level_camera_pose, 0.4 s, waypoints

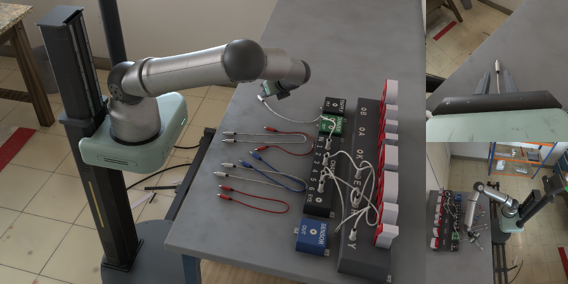R 156 883 1289, -30 72 62, 90 1 43, 30. Base. Camera 1764, -2 65 76, 100 4 0
R539721572470572562590501543030 B500500500

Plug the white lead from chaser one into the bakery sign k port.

R539722573470571564590500543030
